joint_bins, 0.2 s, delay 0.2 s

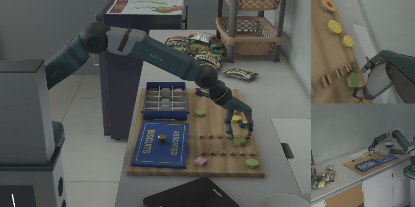R joints 92 42 74 24 -27, 34 -712 52, -27 -9 -96, 33 -94 0, 31, tips 15 15 124, 15 79 125, 6 44 74. Torso joints 535. Base. Camera -1228 -470 783, 90 3 -44, 2 -100 -1

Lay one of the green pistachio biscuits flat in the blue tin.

128 128 128 128 128 82 128 128 128 128 128 128 128 128 128 128 128 128 128
